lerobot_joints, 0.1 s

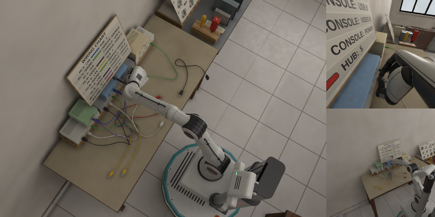R joints 4 29 85 -73 63 113, 778 -202 64, 46 -12 -88, -9 -99 8, 0, tips 19 51 154, 25 81 158, 9 64 89, -15 61 80, -31 59 72. Torso joints 375. Base. Camera 233 501 1973, 13 -31 -94, -85 -52 6
{"j1.pos": 3.7, "j2.pos": 29.0, "j3.pos": 85.1, "j4.pos": -73.0, "j5.pos": 63.2, "j6.pos": 112.9, "grip.pos": 0, "thumb_x.pos": 19.3, "thumb_y.pos": 50.8, "thumb_z.pos": 154.0, "index_x.pos": 25.5, "index_y.pos": 80.9, "index_z.pos": 158.3, "middle_x.pos": 9.4, "middle_y.pos": 64.0, "middle_z.pos": 89.0, "ring_x.pos": -14.8, "ring_y.pos": 60.9, "ring_z.pos": 79.5, "little_x.pos": -31.3, "little_y.pos": 59.1, "little_z.pos": 72.1, "t1.pos": 374.7, "forward.pos": 0.0, "left.pos": 0.0, "turn_left.pos": 0.0}

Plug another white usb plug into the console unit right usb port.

{"j1.pos": 3.2, "j2.pos": 30.7, "j3.pos": 82.8, "j4.pos": -74.1, "j5.pos": 65.2, "j6.pos": 113.4, "grip.pos": 0, "thumb_x.pos": 28.7, "thumb_y.pos": 79.8, "thumb_z.pos": 137.3, "index_x.pos": 32.5, "index_y.pos": 50.9, "index_z.pos": 137.4, "middle_x.pos": 9.4, "middle_y.pos": 64.0, "middle_z.pos": 88.5, "ring_x.pos": -15.1, "ring_y.pos": 61.1, "ring_z.pos": 79.0, "little_x.pos": -30.5, "little_y.pos": 59.1, "little_z.pos": 72.2, "t1.pos": 374.6, "forward.pos": 0.2, "left.pos": -0.2, "turn_left.pos": 0.0}
